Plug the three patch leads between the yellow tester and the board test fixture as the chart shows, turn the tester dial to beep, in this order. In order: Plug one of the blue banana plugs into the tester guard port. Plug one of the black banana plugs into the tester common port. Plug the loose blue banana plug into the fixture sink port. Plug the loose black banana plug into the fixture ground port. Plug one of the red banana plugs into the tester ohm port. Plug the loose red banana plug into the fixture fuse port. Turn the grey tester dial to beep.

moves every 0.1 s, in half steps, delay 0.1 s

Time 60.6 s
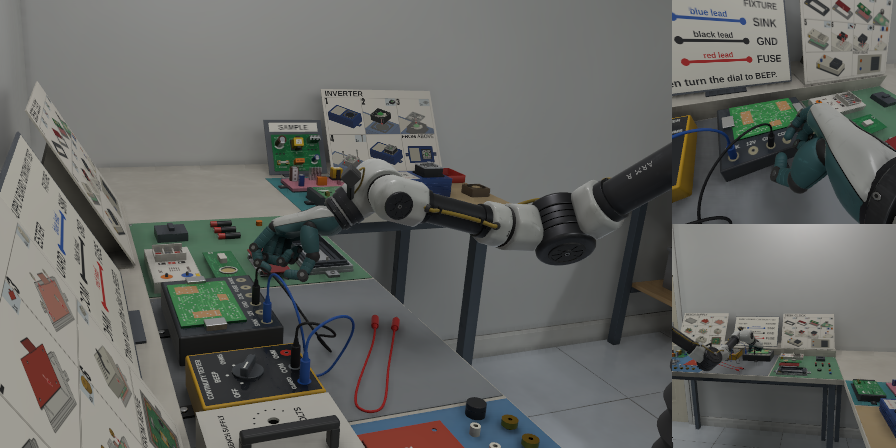C517 R484601493474587458406487531011t518528606i517565607m507543573r490541563l478540558e599581510

R552492497558480486500r500500502l501500501
R552496497559482484500
R552500497559482484500
R554504497559484482500
R554506497561486483500m500500501
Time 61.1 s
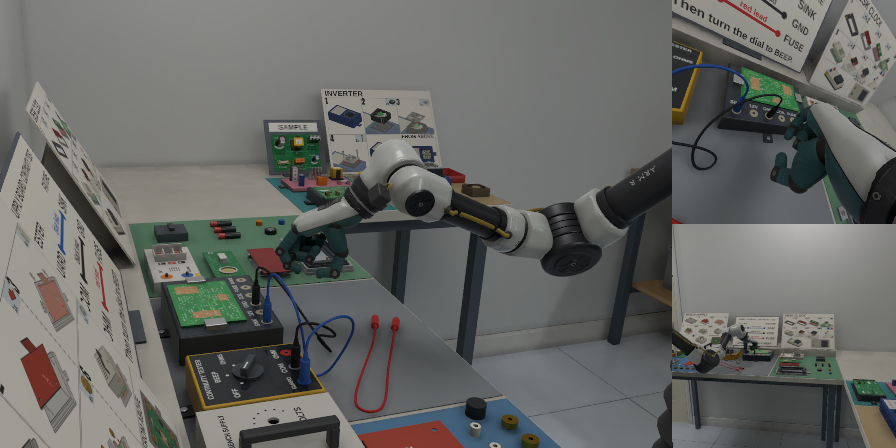C517 R496601494489599501401489510011t518528606i517565607m507543574r490541565l479539559e600584507

R558510498562488481500
R558514498560490480500
R561518501560492478500
R563522501560496476500
R567528500559500474500
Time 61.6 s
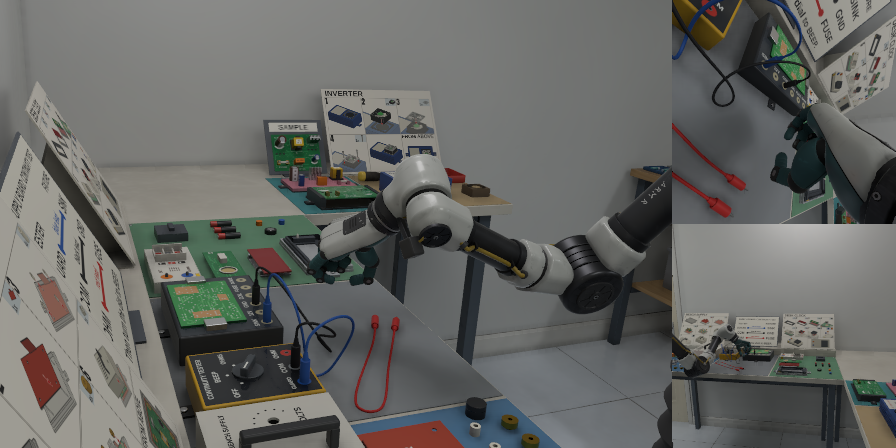C517 R510605496503588547400503500011t518528606i517565607m507543574r490541566l479539559e603593491

R566532500553504475500
R551534499539504480500
R533528501525502487500
R516518501
hold
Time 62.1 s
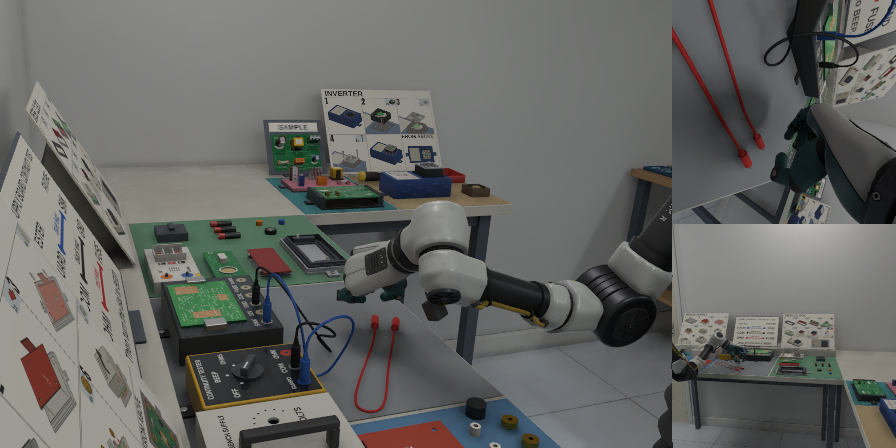C517 R522611498516567573402519505011t518528606i517565607m507543574r490541566l479539559e610600477

hold
hold
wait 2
R502504500500502500500t500502500i500499500
R503514505t500505499i501496499m500500498r500500499l500500499
R503526505502502500500t500502499i500498499m500501500r500499500l500499500
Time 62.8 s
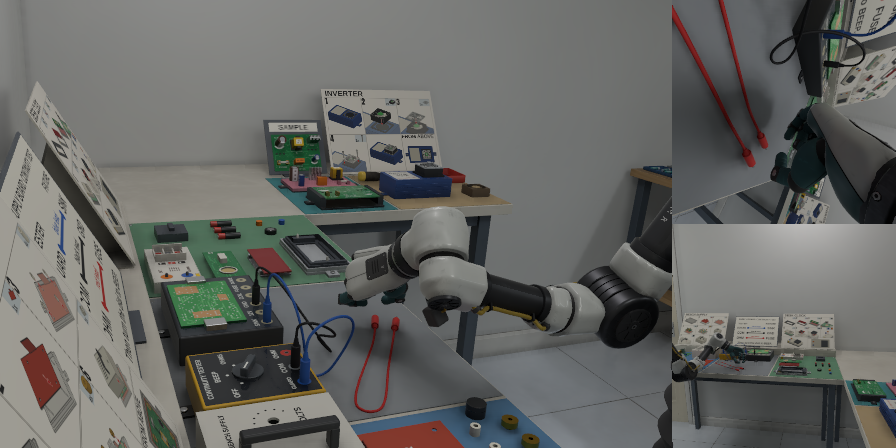C517 R523613498517566573402519506009t518529606i518565607m507543574r490541566l479539559e610600477

R503530505502502500500t501505498i501495498m500500498r500500498l500500499
R504528501t500498501i500501501m500500501r500500501l500500501
R504522501
R502516498
R500510498t500499500i499500500
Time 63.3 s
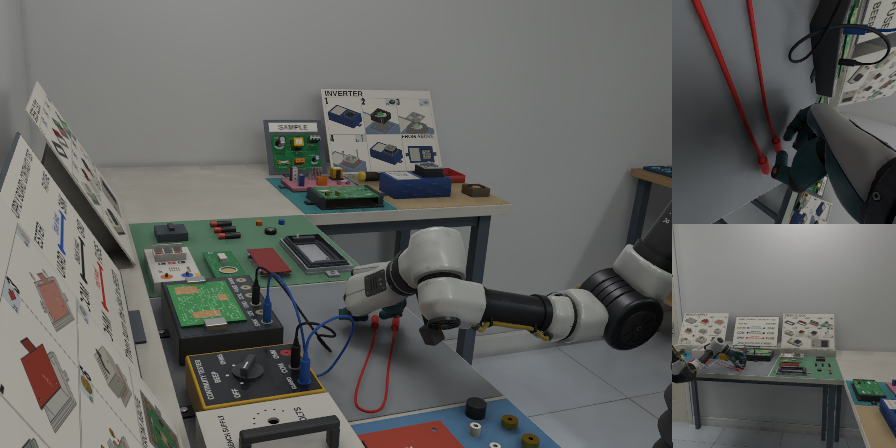C517 R523619499518565573402519507007t518531606i518563608m507543574r490540566l478539559e612601477

R496502499500500502500t500503499i500497499m500500499r500500499l501500499
R490498500501500506500t500501500i500499500m499500500r500499500l501500500
R485500501501500515500t500504499i500497499m500500499r500500499l500500499
R484502499501500523500t500499500i500500501m500500501r500500501l500500501
R488504499500500527500t500503499i500497499m500501500r500500499l500500499
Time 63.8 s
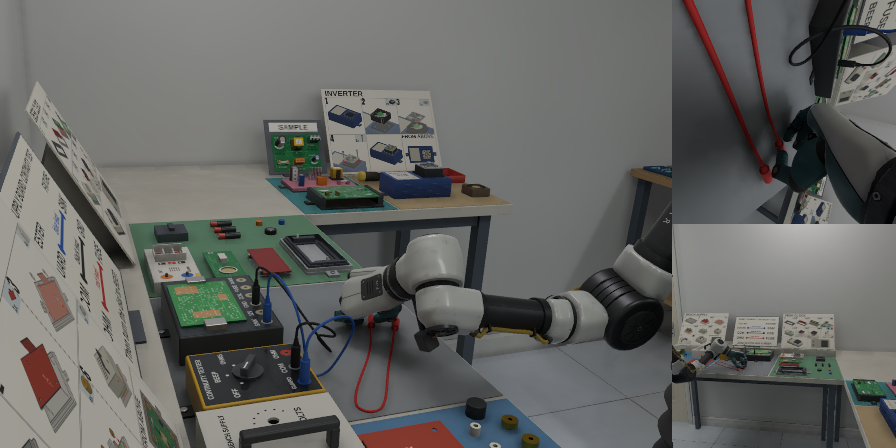C517 R521621499514566574401513507005t517532606i518561607m506543573r490540565l479539559e612601477

R490502498502500527500t500500501i500501500m500500501r500500501l500500501
R496502499502500519500t501501500i500501500
Rt501500501
R500498500
Rt501505501i500496501
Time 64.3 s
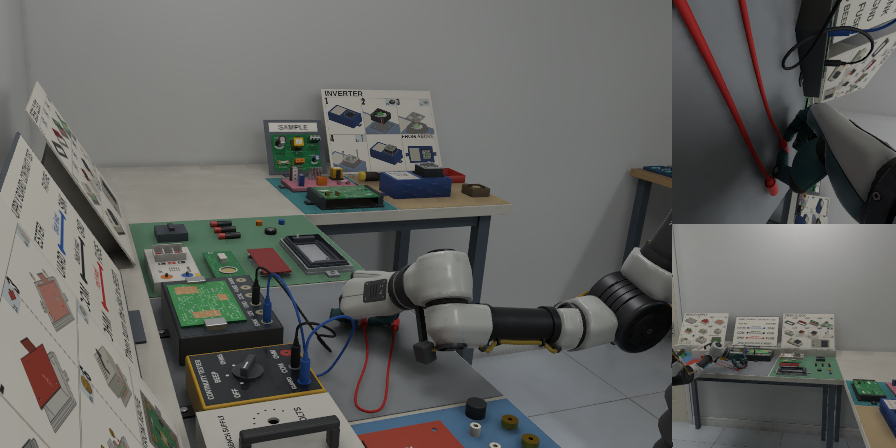C517 R518622499504567574400498507005t517532606i518562607m506543574r490540566l478539560e617602478

Rt501505500
Ri501495500
Rt501498499i500499499
Rt501501498i501496498m500500499r500500499l501500499
Rt501505497i501493496m500500497r500500497l501500497
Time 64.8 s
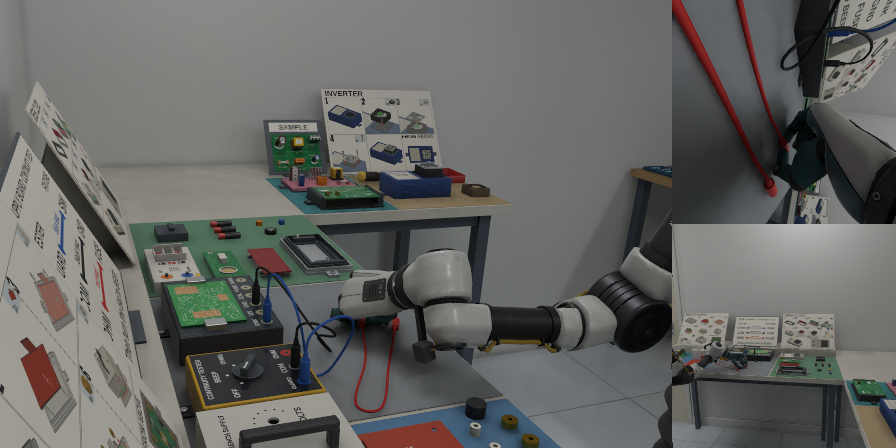C517 R518622499504567574400498507002t517534606i518559608m506543574r490540566l478539560e616602478

Rt501509496i502491495
Rm500500497r500500497l501500497
Rm500500497r500500497l501500497
Ri502491495m500500497r500500497
Rm500500497r500500497l500500498
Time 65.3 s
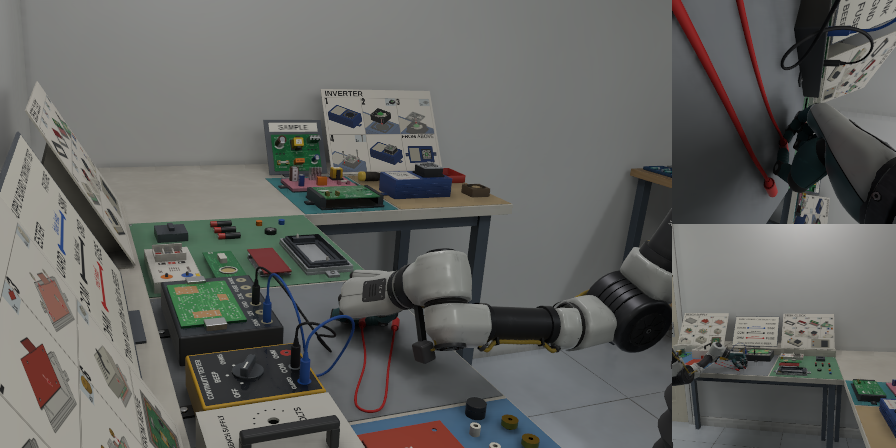C517 R518622500504567574400498507000t518535606i519559608m507543570r490540562l479539556e616602478

Rm500500497r500500497l500500498
hold
Ri500490495m500500497r500501498l500501498
hold
R502494498
